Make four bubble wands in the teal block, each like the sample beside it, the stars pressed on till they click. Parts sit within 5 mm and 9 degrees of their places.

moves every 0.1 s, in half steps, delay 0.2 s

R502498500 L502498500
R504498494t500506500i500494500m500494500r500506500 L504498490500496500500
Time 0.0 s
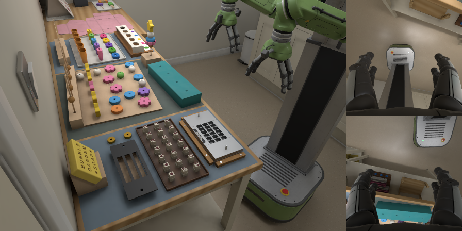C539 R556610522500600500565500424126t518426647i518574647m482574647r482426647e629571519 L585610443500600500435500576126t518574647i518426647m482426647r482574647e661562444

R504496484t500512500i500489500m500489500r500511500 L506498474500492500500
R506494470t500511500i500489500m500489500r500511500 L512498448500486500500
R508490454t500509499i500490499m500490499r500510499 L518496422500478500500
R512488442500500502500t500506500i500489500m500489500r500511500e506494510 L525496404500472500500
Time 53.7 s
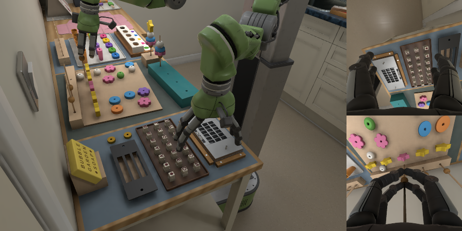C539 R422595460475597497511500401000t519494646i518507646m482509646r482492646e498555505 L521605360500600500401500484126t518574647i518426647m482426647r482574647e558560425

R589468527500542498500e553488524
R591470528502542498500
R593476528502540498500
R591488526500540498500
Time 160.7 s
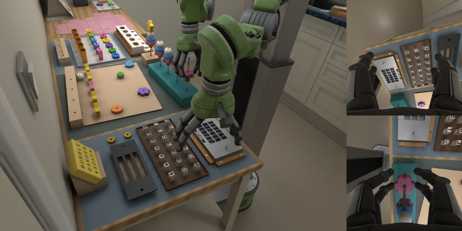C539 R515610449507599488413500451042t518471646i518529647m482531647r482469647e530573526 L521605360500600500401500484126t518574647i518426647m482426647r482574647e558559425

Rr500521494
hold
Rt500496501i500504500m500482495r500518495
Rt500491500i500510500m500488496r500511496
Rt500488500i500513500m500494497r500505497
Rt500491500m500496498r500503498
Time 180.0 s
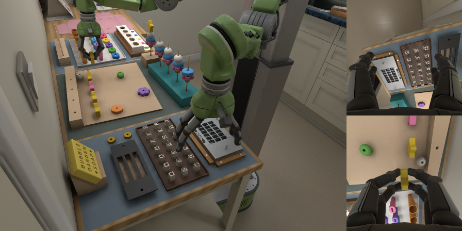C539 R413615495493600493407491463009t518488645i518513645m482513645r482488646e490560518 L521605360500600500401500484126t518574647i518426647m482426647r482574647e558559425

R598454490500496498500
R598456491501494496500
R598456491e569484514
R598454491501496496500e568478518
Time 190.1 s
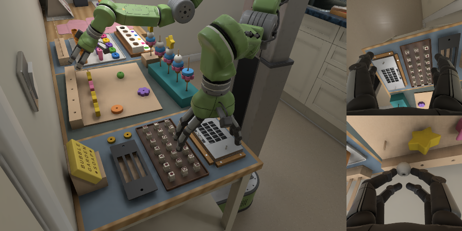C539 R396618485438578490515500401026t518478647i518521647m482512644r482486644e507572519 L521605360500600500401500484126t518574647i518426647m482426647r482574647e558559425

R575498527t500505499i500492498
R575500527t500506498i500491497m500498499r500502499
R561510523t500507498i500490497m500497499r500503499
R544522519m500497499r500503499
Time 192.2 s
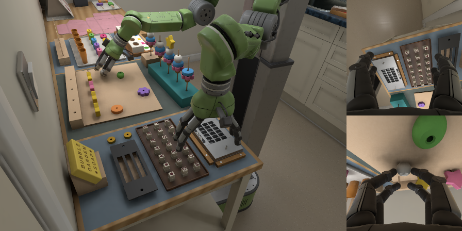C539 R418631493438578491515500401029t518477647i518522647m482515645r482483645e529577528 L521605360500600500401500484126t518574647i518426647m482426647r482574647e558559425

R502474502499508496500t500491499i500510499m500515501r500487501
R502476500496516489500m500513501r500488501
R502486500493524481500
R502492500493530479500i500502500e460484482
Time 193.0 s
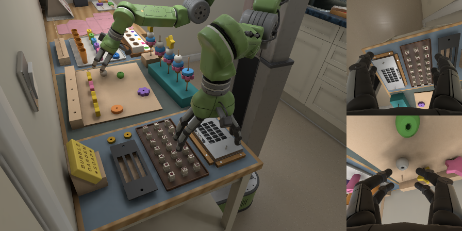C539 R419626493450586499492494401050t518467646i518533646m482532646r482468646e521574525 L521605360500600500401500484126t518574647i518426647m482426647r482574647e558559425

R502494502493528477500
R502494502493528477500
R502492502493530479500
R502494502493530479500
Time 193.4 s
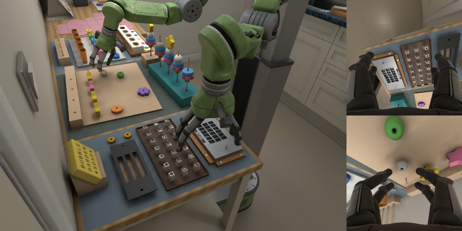C539 R420625493465594504469492405050t518467646i518533646m482532646r482467646e513572521 L521605360500600500401500484126t518574647i518426647m482426647r482574647e558559425

R502494502493530477500
R502494502493528477500
R502494500493528479500
R502494502493530479500
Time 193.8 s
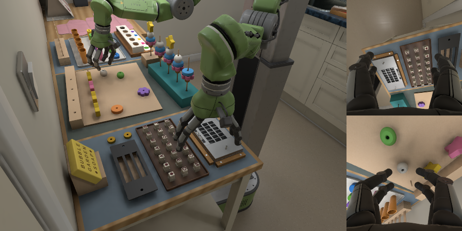C539 R420624493482598505448494415050t518467646i518533646m482532646r482467646e504568518 L521605360500600500401500484126t518574647i518426647m482426647r482574647e558559425

R502494502495528479500
R502496502496516487500
R502498502499506496500
hold
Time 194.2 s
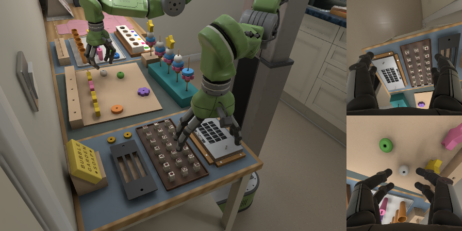C539 R421623493498600502431501428050t518467646i518533646m482532646r482467646e495564517 L521605360500600500401500484126t518574647i518426647m482426647r482574647e558559425

hold
R504516503498500502500t501502500i500498500m500498500r500502500
R504534503496500501500t501508500i500492500m500492500r500508500
R504544503t500502500i500499500m500499500r500501500
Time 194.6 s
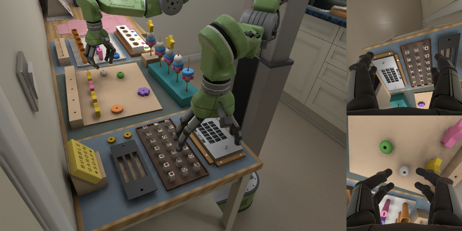C539 R421623493500600502429502430050t518467646i518533646m482532646r482467646e494564517 L521605360500600500401500484126t518574647i518426647m482426647r482574647e558559425

R502542502t500504500i500493499m500493499r500507499
R502534502t500501500i500498500m500498500r500501500
R500524502t500504500i500496500m500496500r500504500
R502512502t500504501i500496501m500497501r500503501
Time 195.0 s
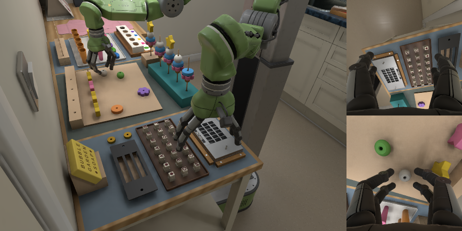C539 R421631494500600500429500430041t518471646i518529646m482528646r482472646e495566517 L521605360500600500401500484126t518574647i518426647m482426647r482574647e558559425

Rr500504501
R502500500t500504499i500494499m500494499r500506499
Rt500510497i500486496m500485496r500514496
Rt500503500i500497500m500498500r500502500
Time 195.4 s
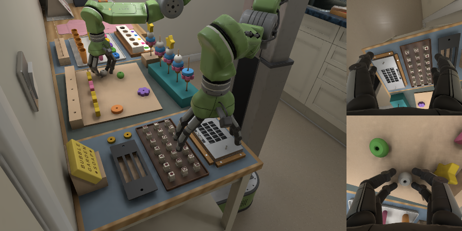C539 R421635494500600500429500430032t519476647i518524647m482524647r482476647e495567517 L521605360500600500401500484126t518574647i518426647m482426647r482574647e558559425

R500500500t500502501i500498501m500498501r500502501
R500502500t500502502i500499502m500499502r500501502
Ri500497501
Rt500505500i500495500m500496500r500504500
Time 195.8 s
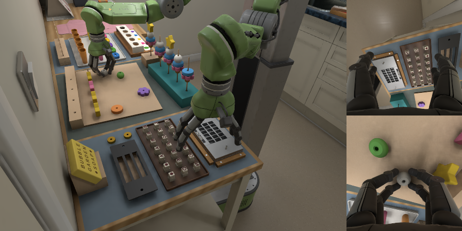C539 R421635494500600500429500430019t519481646i518517646m482517646r482483646e495567517 L521605360500600500401500484126t518574647i518426647m482426647r482574647e558559425

Rt500506500i500495500m500495500r500505500
Rt500504500i500494500m500495500r500505500
Rt500503498i500495498m500496498r500504498
Rt500506496i500490495m500490495r500509495
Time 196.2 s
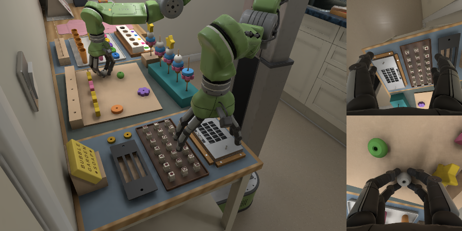C539 R421635493500600500429500430011t519486647i518514647m482514647r482486647e494567517 L521605360500600500401500484126t518574647i518426647m482426647r482574647e558559425

Rt500510495i500485492m500486493r500514493
R502496500t500510496m500486494r500514494
R502478500
R506462499i500488495
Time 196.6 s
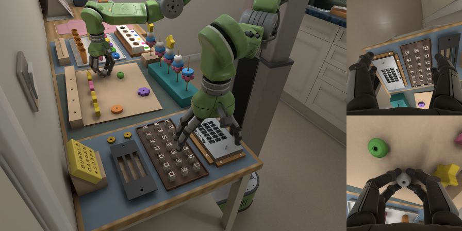C539 R421635494500600500429500430006t519488646i518510646m482511646r482488645e494567517 L521605360500600500401500484126t518574647i518426647m482426647r482574647e558559425

R519458495
R536460487500502500500
R556458476500504500500
R575456469500506500500
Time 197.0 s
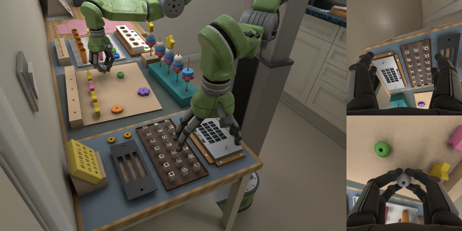C539 R422629493500600500429500430004t519490645i518510645m482509645r482489645e496566517 L521605360500600500401500484126t518574647i518426647m482426647r482574647e558559425

R587454462500508498500
R591452461500508498500
R593452461500508498500e553488508
R593452461500508498500
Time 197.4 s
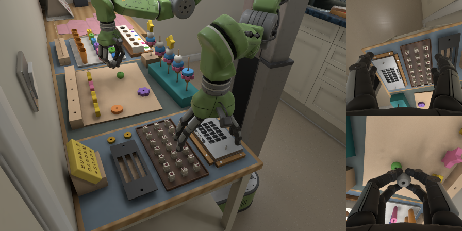C539 R437620486499600500426499433004t519490645i518510645m482509645r482489645e507568518 L521605360500600500401500484126t518574647i518426647m482426647r482574647e558559425

R593452461500508498500
R593452461498508498500
R593452461498508498500
R591452461500508498500e530472513
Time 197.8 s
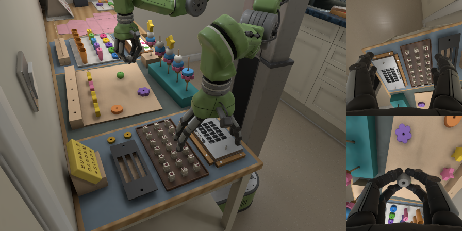C539 R456610478499600500422499437004t519490645i518509645m482509645r482489645e519565520 L521605360500600500401500484126t518574647i518426647m482426647r482574647e558559425

R591452461500506498500e528460514
R593452461500506498500e522458513
R593452461500508498500e517466511
R595454462500508498500
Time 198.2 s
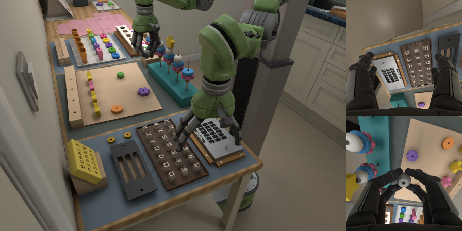C539 R475599469499600500419499442004t519490645i518509645m482509645r482489645e526560524 L521605360500600500401500484126t518574647i518426647m482426647r482574647e558559425

R597460460500508498500
R597470460500508498500
R590482463498506498500
R577492469498506498500
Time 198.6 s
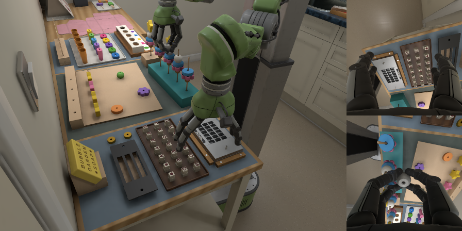C539 R495590461499600500416499446004t519490645i518509645m482509645r482489645e529554525 L521605360500600500401500484126t518574647i518426647m482426647r482574647e558559425

R556500478
R534502487500502498500
R517500496
hold
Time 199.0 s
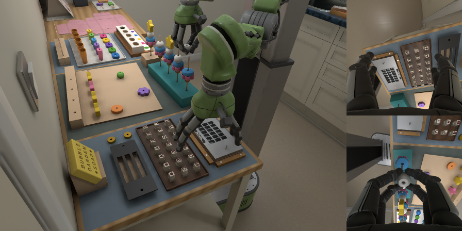C539 R511587454499600500413499450004t519490645i518509645m482509645r482489645e529553523 L521605360500600500401500484126t518574647i518426647m482426647r482574647e558559425

R502500502
Rt499506497i500491496m500491496r500510496
Rt499504498i500493497m500493497r500508497
R500502500
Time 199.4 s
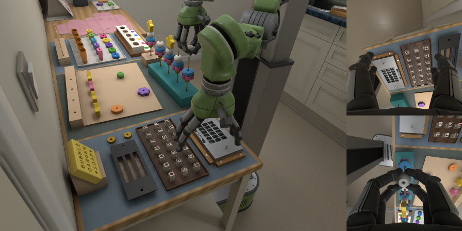C539 R513588453500600500413500450004t519490645i518510645m482509645r482489645e529553523 L521605360500600500401500484126t518574647i518426647m482426647r482574647e558559425

R500506498502502500500
R500508498504502499500
R500508498504502499500
R500510500
R500514502502500500500
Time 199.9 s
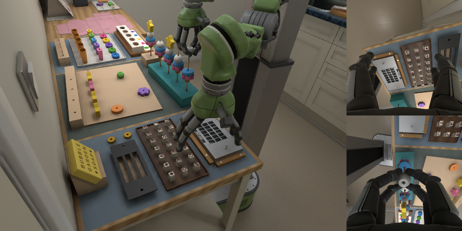C539 R513589452500600502413501451004t519489645i518510645m482510645r482488645e529553522 L521605360500600500401500484126t518574647i518426647m482426647r482574647e558559425

R500522502504498501500
R500532502506500501500
R500544502
R502552502500500500500
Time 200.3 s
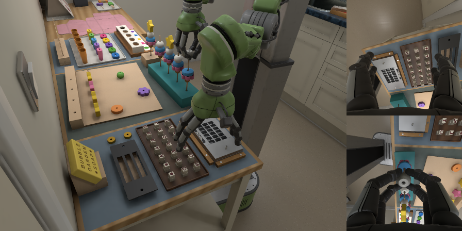C539 R513592452500600505413503451004t519489645i518510645m482510645r482488645e529554520 L521605360500600500401500484126t518574647i518426647m482426647r482574647e558559425

R502544502
R502528502
R502514502
hold
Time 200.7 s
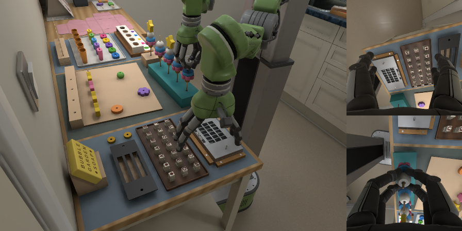C539 R513602452500600506413503451004t519489645i518510645m482510645r482488645e529561520 L521605360500600500401500484126t518574647i518426647m482426647r482574647e558559425

hold
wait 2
R499498504
hold
R501500504
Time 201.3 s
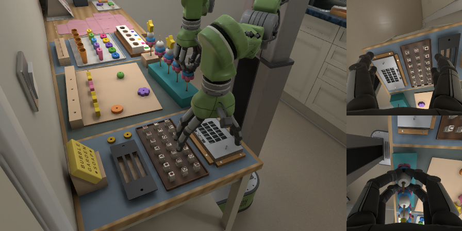C539 R513604452500600506413503451004t519489645i518510645m482510645r482488645e529563520 L521605360500600500401500484126t518574647i518426647m482426647r482574647e558559425

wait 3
Rt499503499i500495498m500495498r500506498
Rt499495500i500504500m500504500r500497500
Rt499486501i500514501m500514501r500488501
Rt499484501i500517501m500517501r500485501
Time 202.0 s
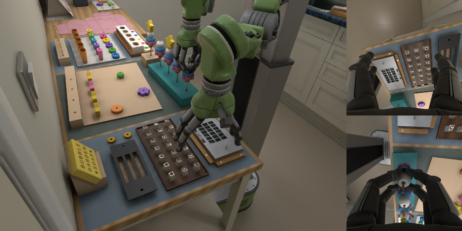C539 R513604452500600506413503451005t519489646i518510645m482510645r482488646e529563521 L521605360500600500401500484126t518574647i518426647m482426647r482574647e558559425

Rt500488501i500515501m500515501r500487501
Rt500495500i500507500m500507500r500493500
Rt500499500i500502500m500502500
hold
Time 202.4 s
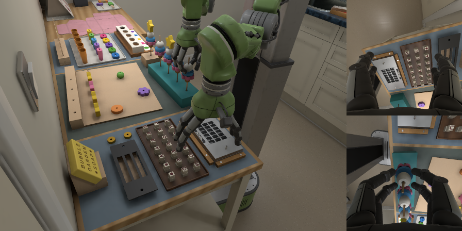C539 R513604452500600506413503451036t518473647i518525646m482526646r482475647e529563521 L521605360500600500401500484126t518574647i518426647m482426647r482574647e558559425

R502498502
R502496502
hold
R500496502
R499486504
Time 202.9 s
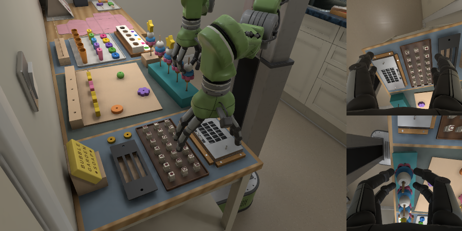C539 R513604452500600506413503451039t518472647i518528646m482528646r482472646e529563521 L521605360500600500401500484126t518574647i518426647m482426647r482574647e558559425

R501464504496500499500
R502442502492500501500
R500426502490500502500
R493432505491500503500
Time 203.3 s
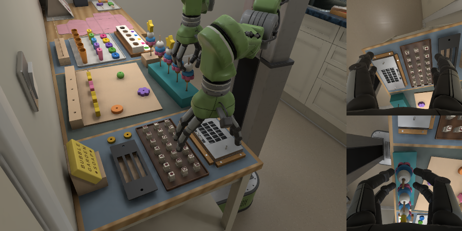C539 R513600452501600505413503451039t518472647i518528646m482528646r482472646e529561521 L521605360500600500401500484126t518574647i518426647m482426647r482574647e558559425

R485452508
R464478511500502502500
R439498515502504502500
R418514520504504503500
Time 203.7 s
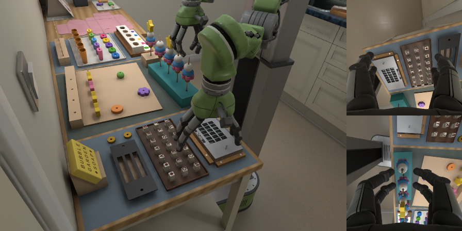C539 R511587453499600499413499451039t518472647i518528646m482528646r482472646e529553523 L521605360500600500401500484126t518574647i518426647m482426647r482574647e558559425

R403526526502504502500e487512492
R397534529499504504500e485516492
R395536529497506504500
R395538527497506504500
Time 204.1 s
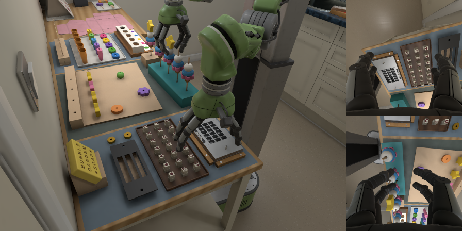C539 R495589456498600501411499454039t518472647i518528646m482528646r482472646e527553521 L521605360500600500401500484126t518574647i518426647m482426647r482574647e558559425

R395536527497504506500
R395536527499504506500
R395538527499506504500
R395538527497506504500
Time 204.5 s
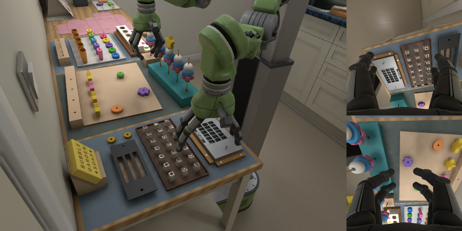C539 R472597462497600499410497457039t518472647i518528646m482528646r482472646e522558518 L521605360500600500401500484126t518574647i518426647m482426647r482574647e558559425

R395538527497504506500
R397536529497504506500
R397536529497506506500e443498487
R395536527e439494487
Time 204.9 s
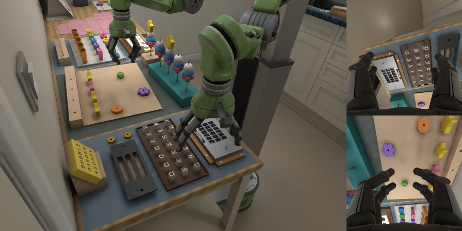C539 R449605467495600498408495460039t518472647i518528646m482528646r482472646e511562514 L521605360500600500401500484126t518574647i518426647m482426647r482574647e558559425

R395536525497504506500
R401534524497504506500
R410530523497506504500
R429524518
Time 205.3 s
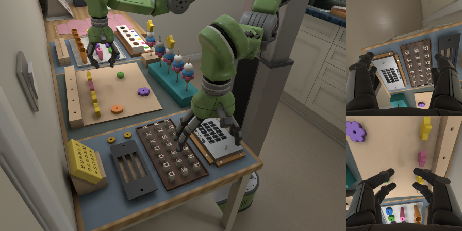C539 R427613473493600497407493464039t518472647i518528646m482528646r482472646e498561511 L521605360500600500401500484126t518574647i518426647m482426647r482574647e558560425

R454516511499502504500
R477508507
hold
hold
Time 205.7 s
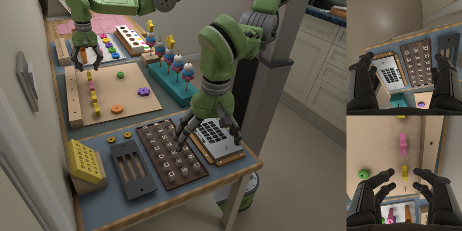C539 R411619477492600497406492466039t518472647i518528646m482528646r482472646e487559510 L521605360500600500401500484126t518574647i518426647m482426647r482574647e558560425

hold
hold
hold
hold
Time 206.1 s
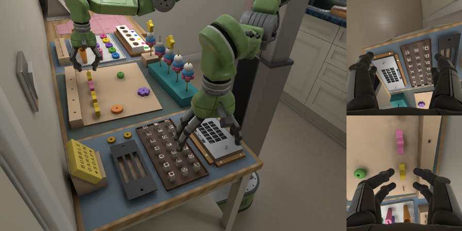C539 R410619477491600497406491466039t518472647i518528646m482528646r482472646e486559510 L521605360500600500401500484126t518574647i518426647m482426647r482574647e558560425

R500500500
hold
hold
hold
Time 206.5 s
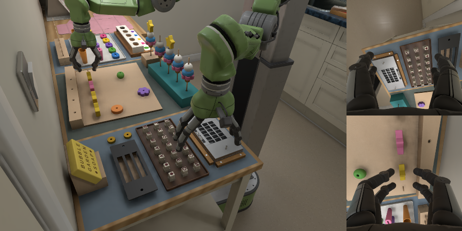C539 R410619477491600497406491466039t518472647i518528646m482528646r482472646e486559509 L521605360500600500401500484126t518574647i518426647m482426647r482574647e558560425

R505514505497498504500t500505500i500496500m500496500r500505500
R507530507497496506500
R505538509t500505500i500496500m500496500r500505500
R501536506500498502500t500501500i500499500m500499500r500501500
R501532504t500505499i500494499m500494499r500506499
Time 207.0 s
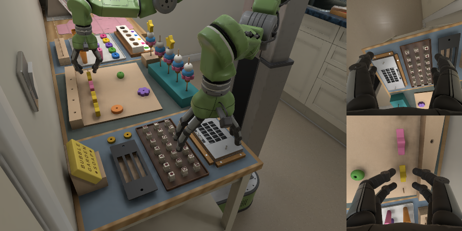C539 R410623477489599496407489465033t518476647i518525646m482525646r482475646e488561510 L521605360500600500401500484126t518574647i518426647m482426647r482574647e558560425

R502524502t500501500i500499500m500499500r500502500
Rt500502499i500498499m500497499r500503499
R504502503t500499501i500500501m500500501r500499501
Ri500500501
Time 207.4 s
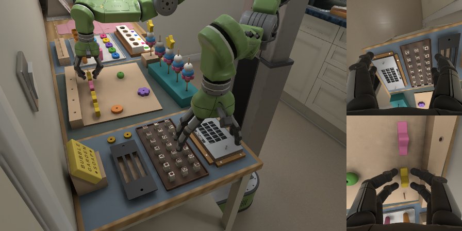C539 R410630478489599495407488464025t518480646i518521646m482521646r482480646e488563511 L521605360500600500401500484126t518574647i518426647m482426647r482574647e558560425

hold
hold
hold
R500502500t500506500i500495500m500494500r500506500
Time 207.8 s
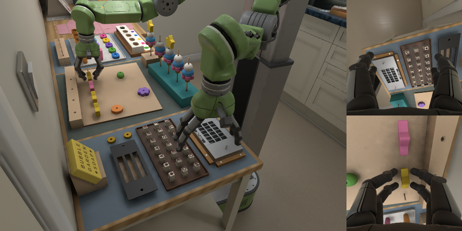C539 R410630478489599495407488464026t518479647i518521647m482521647r482479647e489563511 L521605360500600500401500484126t518574647i518426647m482426647r482574647e558560425

R500504500
R500502500t500506500i500495500m500494500r500506500
Rt500506500i500495500m500494500r500506500
Rt500506500i500495500m500494500r500506500
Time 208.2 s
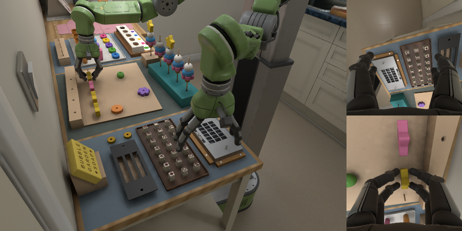C539 R410631478489599496407488464017t518484647i518517647m482516647r482483647e488563511 L521605360500600500401500484126t518574647i518426647m482426647r482574647e558560425

Rt500507497i500492497m500491496r500509496
Rt500518490i500474487m500474486r500527486
R502496502t500529482i500460474m500460473r500540473
R500478502t500531480i500457470m500457469r500544469
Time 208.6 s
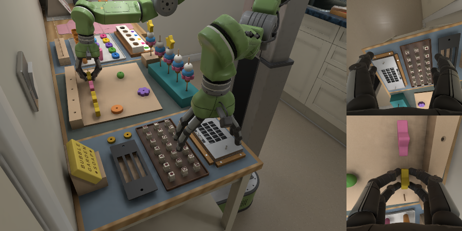C539 R410631478489599495407488464011t518488647i518515647m482514647r482486647e488563511 L521605360500600500401500484126t518574647i518426647m482426647r482574647e558560425

R500460502r500543469
R504448503
R514446504m500458470
R531452511500498500500r500542470
